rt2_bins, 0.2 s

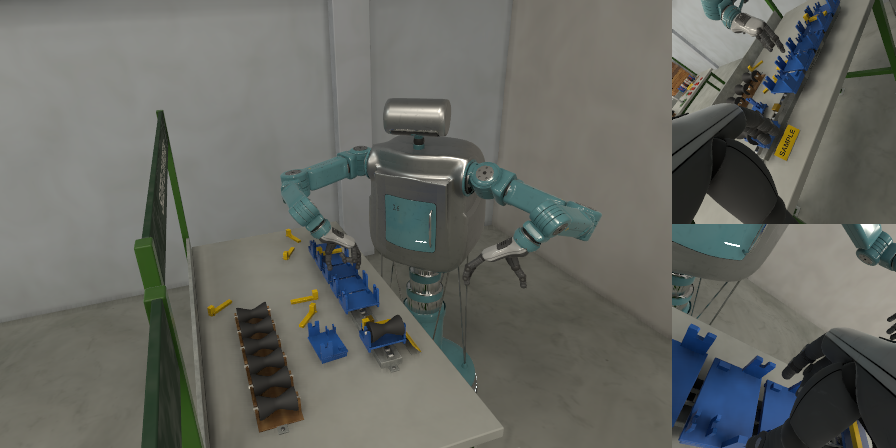R 488 -38 136, -2 0 -100, -56 83 1, 47, tips 16 4 124, 16 88 125, 6 44 75. L 438 400 191, 0 0 -100, -34 94 0, 96, tips 15 22 118, 21 -115 119, 5 -115 120. Base. Camera 1491 703 849, -72 -55 -42, -59 81 -5

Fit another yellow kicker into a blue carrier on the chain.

0 137 123 127 127 126 86 173 128 135 128 128 122 128 128 128 128 128 128 128 128 128 128 0 128 128 128 128 128 128 128 128 128 128 128 128
